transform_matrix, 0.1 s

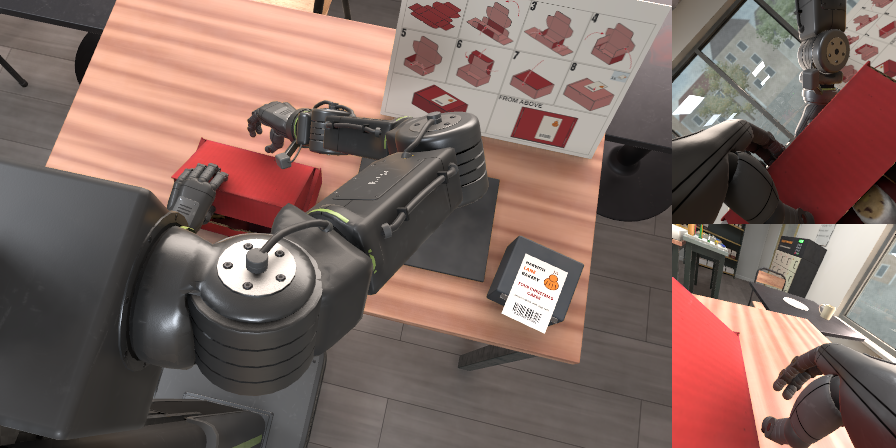R 442 -46 866, -16 34 -93, 65 74 16, 26, tips 13 20 104, 20 59 105, 5 59 105, -8 34 56, -18 33 50. L 301 -15 942, 57 -1 -82, -81 15 -57, 46, tips 12 -4 104, 18 -64 105, 4 -62 105, -11 -60 102, -23 -59 92. Base. Camera 25 -288 1812, 29 7 -95, 22 -98 -1
right matrix: -0.742 0.652 -0.156 0.442 0.579 0.741 0.341 -0.046 0.338 0.163 -0.927 0.866; gripper: 0.026; thumb: 0.013 0.020 0.104; index: 0.020 0.059 0.105; middle: 0.005 0.059 0.105; ring: -0.008 0.034 0.056; little: -0.018 0.033 0.050
left matrix: -0.129 -0.811 0.570 0.301 -0.989 0.150 -0.010 -0.015 -0.078 -0.565 -0.821 0.942; gripper: 0.046; thumb: 0.012 -0.004 0.104; index: 0.018 -0.064 0.105; middle: 0.004 -0.062 0.105; ring: -0.011 -0.060 0.102; little: -0.023 -0.059 0.092
base: 0.000 0.000 0.000

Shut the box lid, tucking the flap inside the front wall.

right matrix: -0.742 0.652 -0.155 0.432 0.579 0.740 0.342 -0.038 0.337 0.164 -0.927 0.862; middle: 0.005 0.058 0.105; little: -0.017 0.033 0.050
left matrix: -0.140 -0.799 0.584 0.302 -0.987 0.161 -0.017 -0.016 -0.080 -0.579 -0.812 0.940; gripper: 0.031; thumb: 0.013 -0.009 0.105; index: 0.017 -0.060 0.104; middle: 0.004 -0.060 0.104; ring: -0.010 -0.059 0.102
